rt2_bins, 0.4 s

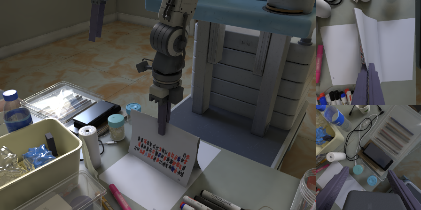R 629 -243 301, 27 -5 -96, -78 -59 -20, 80. L 685 38 117, 2 -4 -100, -100 3 -3, 2. Camera 1172 375 561, -69 -50 -53, -59 81 0

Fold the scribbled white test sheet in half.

0 131 142 128 130 124 130 0 127 137 149 104 110 130 250
